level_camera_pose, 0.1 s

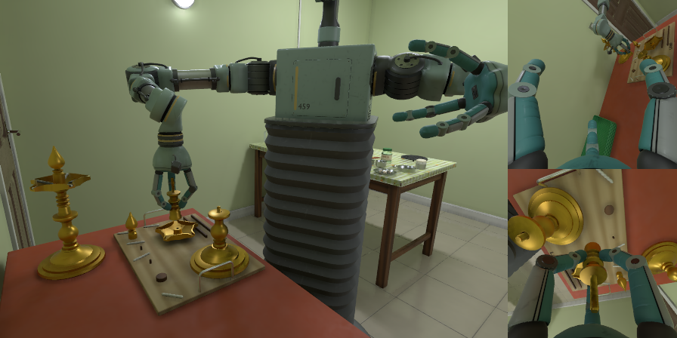R -200 274 696, 0 100 -1, -99 0 15, 22, tips 0 -18 145, 17 10 146, -17 10 146. L 268 7 496, -98 10 17, 20 43 88, 142, tips 0 82 147, 71 -41 147, -71 -41 147. Base. Camera 459, 0 25 97, 100 -1 0
R450569424500600499401500515022t500500500i500500500m500500500 L567502374402510517520543588142t500500500i500500500m500500500 B500500500

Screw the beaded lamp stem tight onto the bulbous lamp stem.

R457563425500600500400500496008t500527483i466479472m534481473
